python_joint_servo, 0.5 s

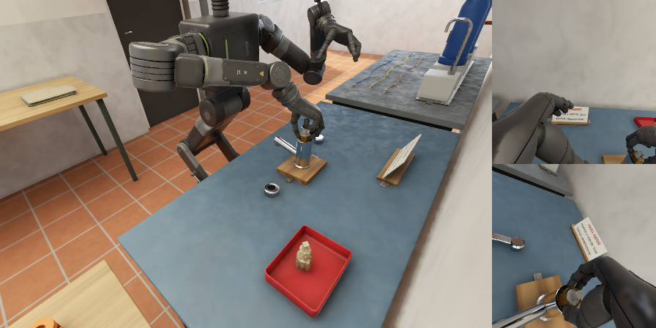R joints 105 50 -111 117 72 -44 35, 453 -127 141, -1 -1 -100, 76 65 -2, 26, tips 14 26 124, 23 67 125, 6 68 125, -9 41 57, -21 41 51. L joints 42 32 -8 138 52 -95 76, 422 126 321, 21 -71 -67, -98 -18 -11, 96, tips 15 12 123, 21 -106 124, 4 -106 125, -13 -107 122, -28 -104 102. Torso joints 290. Base. Camera 762 -756 546, -54 59 -60, 77 64 -7
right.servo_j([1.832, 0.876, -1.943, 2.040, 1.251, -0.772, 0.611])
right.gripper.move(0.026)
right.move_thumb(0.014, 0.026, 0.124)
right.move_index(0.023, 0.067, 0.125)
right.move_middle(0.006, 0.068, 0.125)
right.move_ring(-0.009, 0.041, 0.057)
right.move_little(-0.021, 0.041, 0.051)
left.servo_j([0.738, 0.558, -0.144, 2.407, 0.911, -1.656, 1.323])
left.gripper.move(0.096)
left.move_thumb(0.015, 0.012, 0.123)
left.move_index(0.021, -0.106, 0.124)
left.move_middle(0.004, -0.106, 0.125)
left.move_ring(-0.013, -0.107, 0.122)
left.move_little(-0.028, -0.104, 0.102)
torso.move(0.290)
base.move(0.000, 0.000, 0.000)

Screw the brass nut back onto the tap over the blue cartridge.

right.servo_j([1.755, 0.652, -1.842, 2.112, 0.939, -1.472, 1.785])
right.gripper.move(0.012)
right.move_thumb(0.018, 0.049, 0.117)
right.move_index(0.022, 0.056, 0.122)
right.move_middle(0.006, 0.055, 0.121)
right.move_ring(-0.010, 0.042, 0.057)
right.move_little(-0.021, 0.042, 0.051)
left.servo_j([0.740, 0.559, -0.144, 2.408, 0.912, -1.658, 1.325])
